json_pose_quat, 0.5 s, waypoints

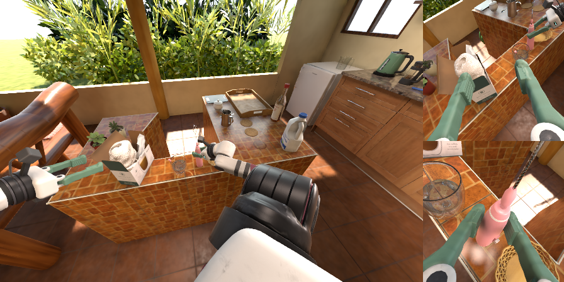R 439 -467 117, 81 -7 -58, -8 -100 0, 27. L 558 -96 321, 16 -89 -42, -98 -17 0, 62. Camera 96 -71 660, 40 -63 -67, -84 -54 0
{"right": {"position": [0.439, -0.467, 0.117], "rotation": [0.019, 0.887, -0.038, 0.460], "gripper": 0.027}, "left": {"position": [0.558, -0.096, 0.321], "rotation": [0.346, 0.647, -0.542, 0.410], "gripper": 0.062}}

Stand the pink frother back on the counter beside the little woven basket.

{"right": {"position": [0.440, -0.467, 0.112], "rotation": [0.017, 0.886, -0.039, 0.463], "gripper": 0.000}}
